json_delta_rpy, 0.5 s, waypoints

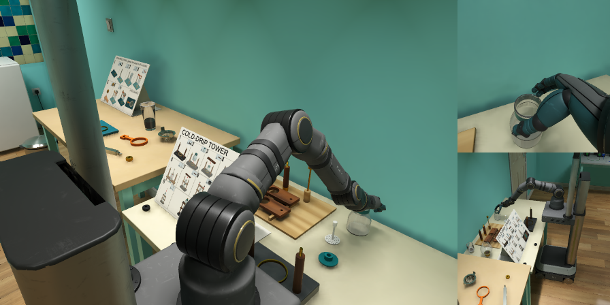R 685 36 93, 45 46 -77, 71 -70 0, 68, tips 13 -1 105, 18 80 106, 3 80 105. Base. Camera -198 -324 708, 60 67 -44, 74 -67 -1

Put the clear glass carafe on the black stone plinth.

{"arm": {"position": {"x": 0.1, "y": -0.6, "z": 0.5}, "grip": 0.71, "thumb": {"thumb_x": 0.1, "thumb_y": 5.8, "thumb_z": 0.0}, "index": {"index_x": 0.0, "index_y": -5.9, "index_z": 0.0}, "middle": {"middle_x": 0.0, "middle_y": -7.3, "middle_z": 0.0}}, "base": {"forward": 0.1, "left": -0.1, "turn_left": 0.0}}
